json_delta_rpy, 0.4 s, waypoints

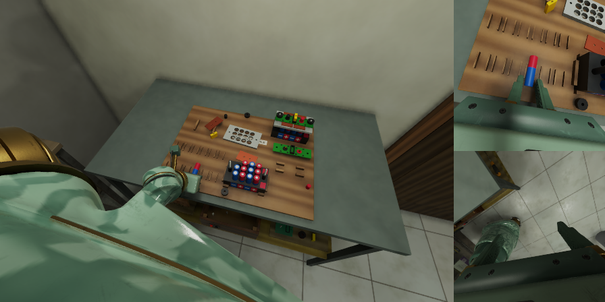R 355 -434 145, 0 0 -100, 0 -100 0, 110. L 307 300 31, 54 17 -83, 31 -95 1, 25. Base. Head 32 55. Camera 118 39 608, 49 31 -82, 54 -84 0

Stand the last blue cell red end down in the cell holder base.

{"right": {"position": {"x": 0.1, "y": -0.2, "z": -0.1}}, "left": {"position": {"x": 0.2, "y": 0.2, "z": -4.9}, "rotation": {"roll": 0.4, "pitch": 0.4, "yaw": 0.0}, "grip": 0.00}, "base": {"forward": 0.0, "left": 0.1, "turn_left": 0.0}}
